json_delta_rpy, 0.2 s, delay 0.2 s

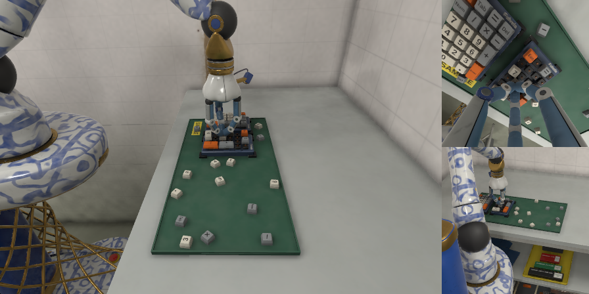R 533 79 54, 0 -1 -100, 23 -97 1, 0, tips 0 -8 147, 6 3 147, -7 3 147. Base. Camera 554 -497 372, -4 84 -54, 100 3 -3

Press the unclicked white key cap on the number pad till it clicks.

{"arm": {"position": {"x": -0.6, "y": 0.0, "z": 8.4}, "thumb": {"thumb_x": 0.0, "thumb_y": -16.6, "thumb_z": 4.9}, "index": {"index_x": 17.5, "index_y": 9.9, "index_z": 7.0}, "middle": {"middle_x": -18.3, "middle_y": 10.8, "middle_z": 7.0}}}
